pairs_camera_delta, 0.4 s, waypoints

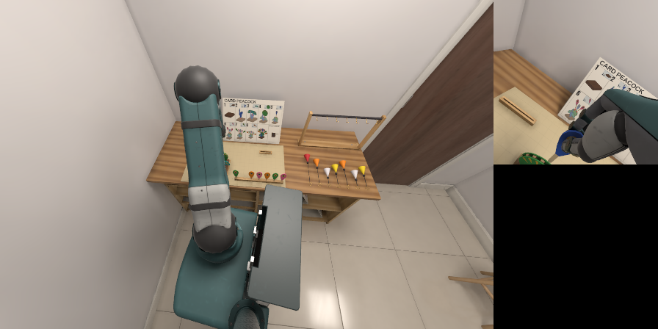R -167 -136 967, -15 53 83, 8 -83 55, 0, tips 15 40 124, 21 52 126, 5 52 125. Base. Head -78 54. Camera 1718, 0 -58 -81

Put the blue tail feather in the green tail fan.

position x=+0 y=+7 z=+7 rotation rx=+0.0 ry=-0.1 rz=+0.6 thumb thumb_x=+2 thumb_y=+13 thumb_z=-4 index index_x=-1 index_y=-9 index_z=-3 middle middle_x=+0 middle_y=-4 middle_z=-2 | base forward=+0 left=+0 turn_left=+0.0
